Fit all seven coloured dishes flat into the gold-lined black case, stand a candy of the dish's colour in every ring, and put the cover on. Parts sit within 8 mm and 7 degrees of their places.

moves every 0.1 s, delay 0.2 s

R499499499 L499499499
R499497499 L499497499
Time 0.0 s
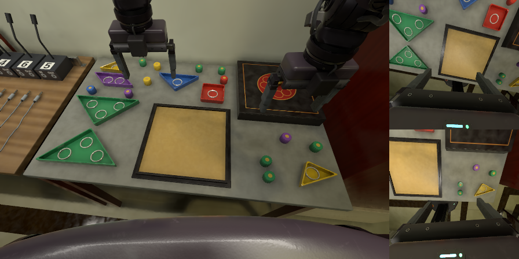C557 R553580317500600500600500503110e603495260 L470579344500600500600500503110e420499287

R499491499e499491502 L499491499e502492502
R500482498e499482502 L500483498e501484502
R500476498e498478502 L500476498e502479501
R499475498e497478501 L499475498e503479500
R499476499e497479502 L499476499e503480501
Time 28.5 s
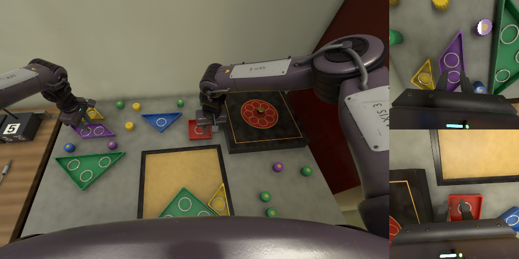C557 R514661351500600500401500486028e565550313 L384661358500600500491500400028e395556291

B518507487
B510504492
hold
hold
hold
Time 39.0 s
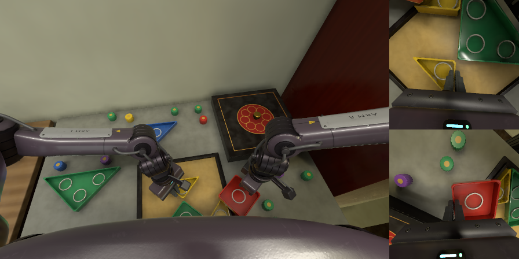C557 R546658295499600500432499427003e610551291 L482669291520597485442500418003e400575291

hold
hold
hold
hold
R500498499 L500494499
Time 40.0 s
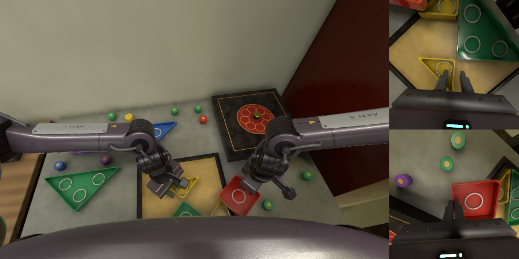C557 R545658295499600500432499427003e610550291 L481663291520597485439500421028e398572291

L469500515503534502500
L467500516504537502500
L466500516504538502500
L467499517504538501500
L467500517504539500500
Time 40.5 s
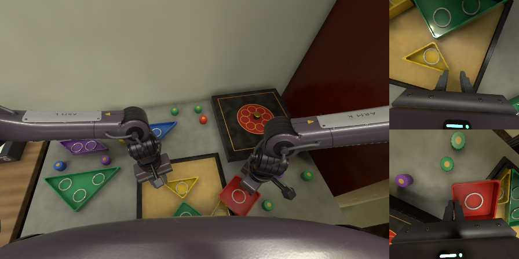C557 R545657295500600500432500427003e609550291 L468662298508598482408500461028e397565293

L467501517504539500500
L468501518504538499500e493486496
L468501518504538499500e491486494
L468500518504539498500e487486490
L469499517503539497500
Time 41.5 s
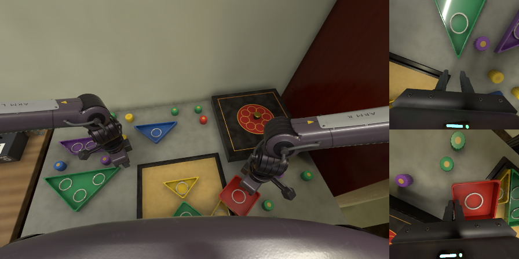C557 R546658295500600500432500427003e609550291 L430662319497600498459500591028e385551283

L486498507501519498500
L492498504501510499500
L498499500500504500500
L501499499
hold
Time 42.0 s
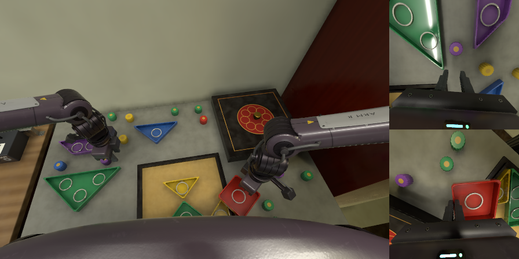C557 R546658295500600500432500427003e609551291 L422661324500600500496500600028e381550277

hold
B500504504
B499515515
B498529528
B498539537
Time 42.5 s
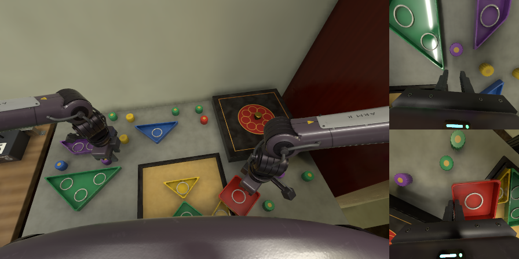C557 R545658295500600500432500427003e609551291 L421661324500600500497500600028e381550278

B498541539
R497498499500500500500 B499533532
B499519518
hold
hold
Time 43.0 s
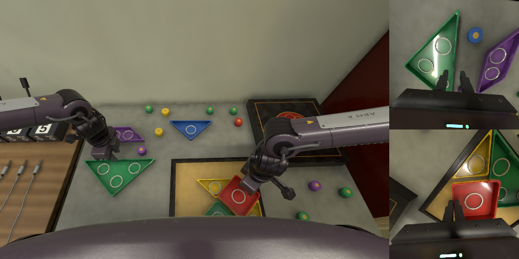C557 R547657295501600500432501427003e615551290 L424662324501600500497500600028e386550278

hold
hold
hold
hold
hold
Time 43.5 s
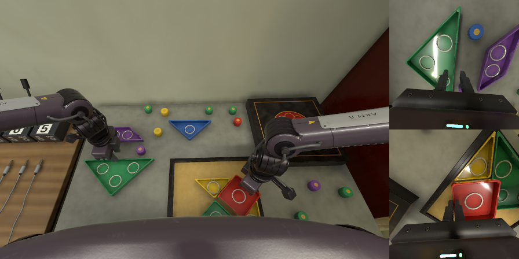C557 R545658295499600500432500427003e608551291 L421661324500600500497500600028e380550278

hold
hold
hold
R502509499e502510497 L501507500
R504518499e505518494 L502514500
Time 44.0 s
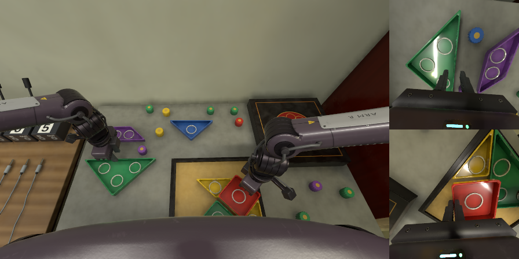C557 R546658295500600500432500427003e609551291 L422661324500600500497500600028e381550278

R504519499 L502516500500500501500
R502515499 L501514500
R500512499 L500512499
R500509499 L500510499
R499506499 L500507499
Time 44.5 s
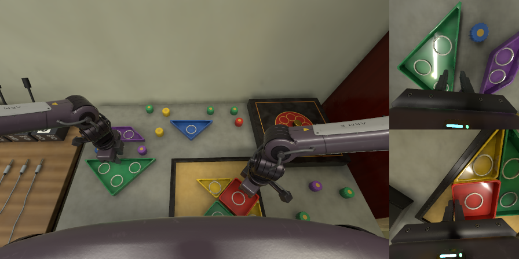C557 R547666295500600500432500427003e610557290 L423668324499600500497500600028e383553280

R500504500 L500504499
hold
hold
hold
R500500499500500500525 L500500499500500500472
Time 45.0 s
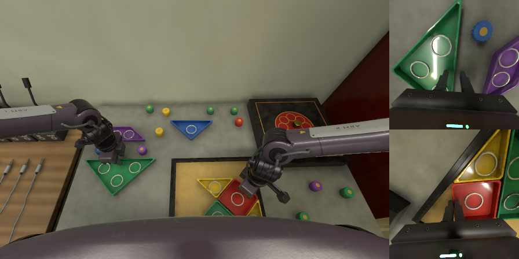C557 R547669295500600500432500427003e610559290 L423671325499600500497500600028e384555281

hold
hold
L500499499
hold
hold
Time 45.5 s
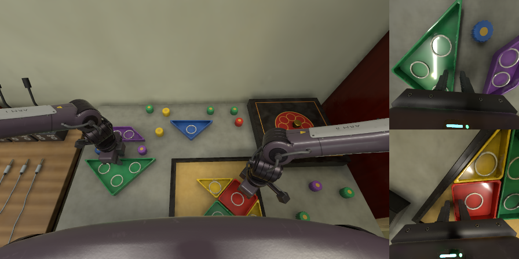C557 R547669295500600500432500427027e610559290 L423671325499600500497500600026e384555282

hold
hold
R500497499 L500497499
R501488499 L501487499
R501480500500501500500 L502477499
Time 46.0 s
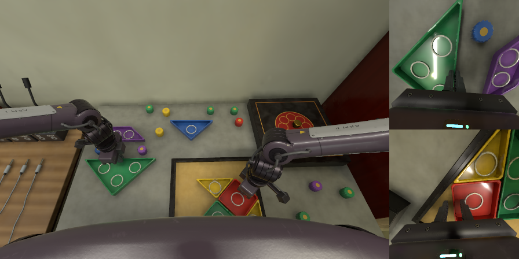C557 R547669295500600500432500427028e609559290 L423671325499600500497500600004e384555281

R496484506500506500500 L501472499
R489493515500513500500 L502472498500499500500
R479498531500523500500 L508482495500494500500
R470500543500531500500 L516494489499488500500
R465500549500536500500e461507529 L529499479499478500500
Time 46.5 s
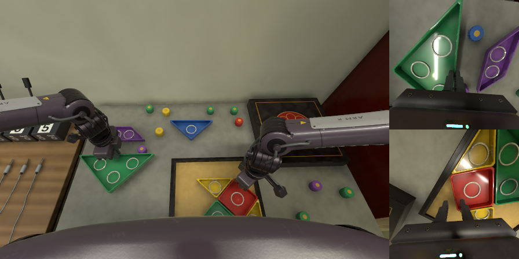C557 R543663301500600500421499438028e609556292 L424660325499600501495499600004e381551278

R465499550500538500500e458506527 L541499471500469500500
R466499549501538500500 L547498467499465500500
R466500549501538500500 L549498465499464499500
R465499550500538500500 L550498465499463500500e523512524
R465497549500537500500 L549498466499463500500e528514526
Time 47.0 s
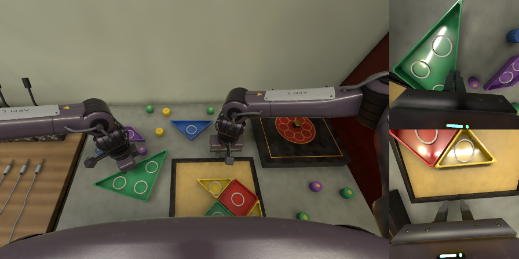C557 R524663328500600500400500504028e589560305 L444660311499600500445499584004e385554282

R468496546501535500500 L549498467500463500500e532517526
R472495541501531499500 L549498466500463499500e536520524
R481495529501523500500 L546497468499466499500e541513524
R489496517501514500500 L540498471499470499500e542503523
R496497508501506500500 L530498479499477499500e534497517
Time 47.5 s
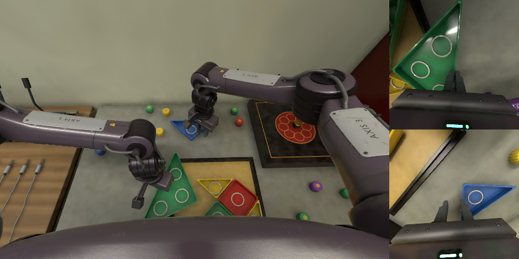C557 R506662353500600499423501564028e562565311 L471659292500600500404500528004e401563295

R500498502 L519498487499486500500e523495511
L508498494500493500500e511495505
hold
hold
L500498499500500499500
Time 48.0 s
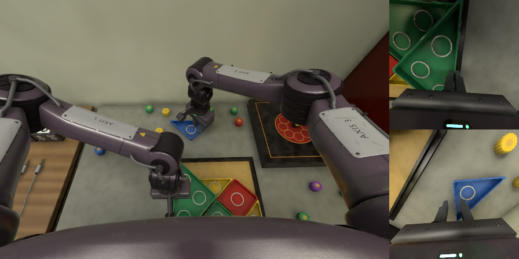C557 R503661357500600500429500570028e556565312 L482659285499600499400499497004e417563304

R500500499 L501499499
R500506499 L502505498501499499500
R500513498 L502511497
R500516498 L501514497
R500515499 L500514498
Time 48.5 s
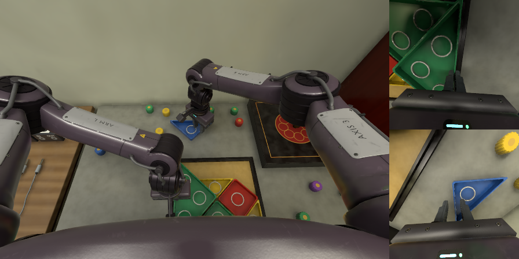C557 R503663357500600500429500570028e555566312 L482661285500600500400500496004e417564304

R501512499 L500511499
R501510498 L501509499
R501507498 L501506499
R500504499 L500503500
hold
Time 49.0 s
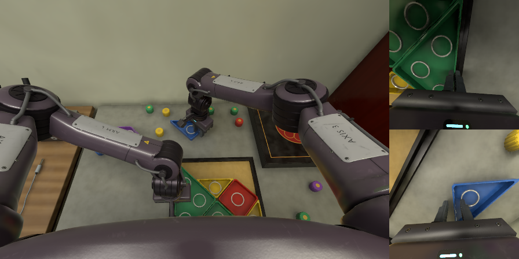C557 R503671357500600500429500570028e553570311 L482669284500600500400500497004e418568303

L500499499
hold
hold
hold
hold
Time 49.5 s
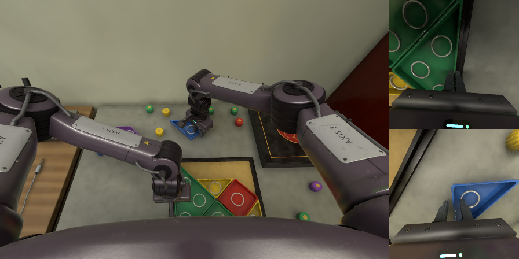C557 R503672357500600500429500570028e552571310 L482669284500600500400500496004e418569303

R501499498
R501498498
R501498498
hold
hold
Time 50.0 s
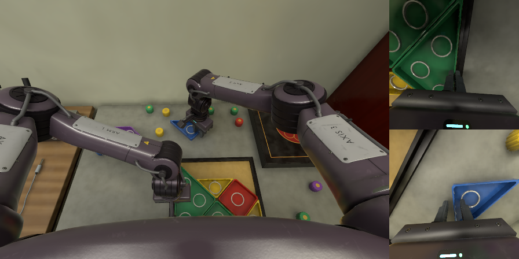C557 R503671357500600500429500570028e552571310 L482669284500600500400500496004e418569303

R501499499500501500472 L500500499500500500524
hold
hold
hold
hold
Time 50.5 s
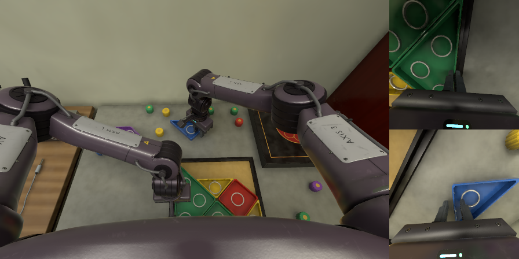C557 R503671357500600500429500571020e552571310 L482669284500600500400500496012e418569303

hold
R500498498 L501497499
R501488498 L501488499
R502477498500498500500 L499480500500499500500
R504472496501493500500 L493484506501495500500
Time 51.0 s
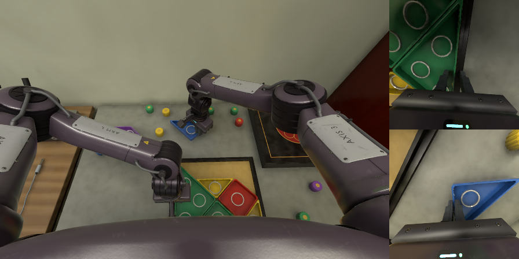C557 R503671356500600500429500571003e552571310 L482668284500600500400500497028e418569303

R508473492501486500500 L486493513500490500500
R515483487500476500500 L473498525500481500500
R520494482499466500500 L462499537500473500500
R523499479500461500500 L457500541500470500500e463487479
R523498479500459501500 L455500543500469501500
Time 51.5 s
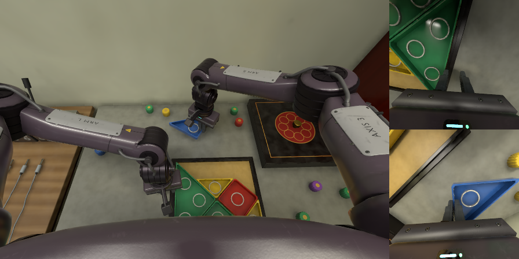C557 R507660354500600500415500553003e562564312 L475663291500600500402500479028e408564300

R524498478500459501500e526486496 L455500543500469501500
R524499479500459500500e523485495 L456500542500469500500
R524499478500459500500e521487495 L456499543501469500500
R524499478500459501500 L455499543501469501500
R524499479499459501500 L455498542500469500500
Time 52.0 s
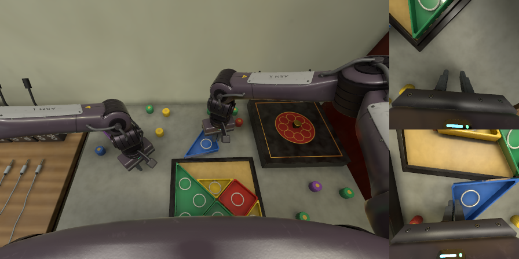C557 R521660341500600500405501469003e578557310 L448664318500600500436500424028e391559288

R524499479499459500500 L456496541500469500500
R524499479500459500500 L459495539500471501500
R524498479500460500500 L464495534500475501500
R523498480499462500500 L475496525501482500500
R520499483499466501500e518499489 L485497515501489500500
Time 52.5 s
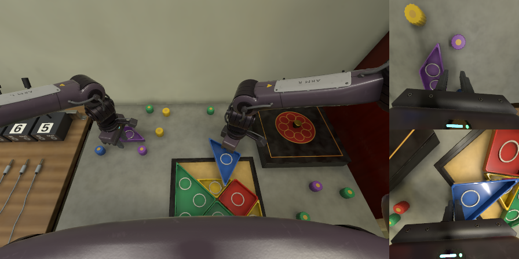C557 R535660330500600500456500410003e591549305 L423662341500600499489499401028e388558285

R515499487500476501500 L493498506500495501500
R509499491500486500500
R504499495499493500500
L500499499501500500500
hold
